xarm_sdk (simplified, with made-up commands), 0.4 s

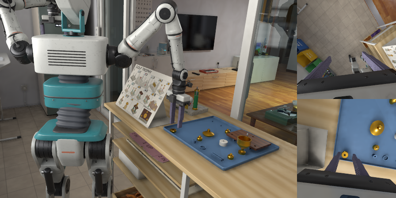R -13 -522 53, 0 0 -100, -85 -53 0, 49. L 476 223 382, 0 0 -100, 0 -100 0, 128. Base. Camera -1176 -315 567, 95 -5 -32, -4 -100 5
right.set_servo_cartesian([-13.1, -521.9, 53.1, 179.8, -0.1, -57.9])
right.set_gripper_position(326)
left.set_servo_cartesian([475.9, 223.3, 382.3, 180.0, 0.0, 0.1])
left.set_gripper_position(850)
base.move(0.0, 0.0, 0.0)

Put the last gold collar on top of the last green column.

right.set_servo_cartesian([-12.6, -512.6, 47.4, 179.9, 0.1, -57.9])
left.set_servo_cartesian([476.0, 223.4, 382.2, 180.0, 0.0, 0.1])
base.move(0.0, -0.1, 0.0)
